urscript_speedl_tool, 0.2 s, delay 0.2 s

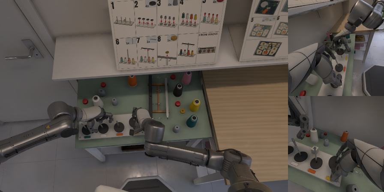R -57 1060 335, -36 93 -4, -8 1 100, 29, tips 14 19 124, 17 81 124, 7 49 68, -11 46 60. L -191 981 288, 22 94 -27, -77 0 -64, 39, tips 13 -13 128, 16 -89 129, 7 -47 80, -11 -44 71. Base. Camera 1884, 0 91 41, 100 0 0

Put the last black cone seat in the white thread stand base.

speedl(in_tool([-0.038, 0.000, 0.098, 0.00, 0.00, 0.00]), a=5) # right
rq_move(220) # right
set_thumb([0.000, 0.000, 0.000]) # right
set_index([0.000, 0.000, 0.000]) # right
set_middle([0.000, 0.000, 0.000]) # right
set_ring([0.000, 0.000, 0.000]) # right
speedl(in_tool([0.000, 0.000, 0.000, 0.00, 0.00, 0.00]), a=5) # left
rq_move(158) # left
set_thumb([0.000, 0.000, 0.000]) # left
set_index([0.000, 0.000, 0.000]) # left
set_middle([0.000, 0.000, 0.000]) # left
set_ring([0.000, 0.000, 0.000]) # left
set_base([0.000, 0.000, 0.00])
